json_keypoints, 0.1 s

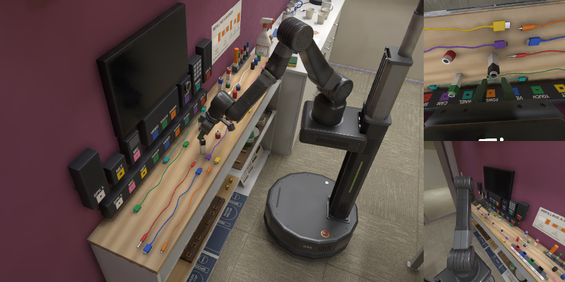R 593 344 113, 42 -7 -91, 16 99 0, 30. Base. Camera 250 1438 1113, 19 -71 -67, -96 -26 0
{"arm": {"points": [542.8, 352.5, 221.6, 588.6, 319.0, 112.9, 596.9, 368.8, 112.8]}, "base": [0.0, 0.0, 0.000]}

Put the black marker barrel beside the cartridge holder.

{"arm": {"points": [543.1, 350.8, 208.3, 588.7, 318.2, 99.2, 596.9, 368.0, 99.4]}, "base": [0.2, -0.2, 0.000]}
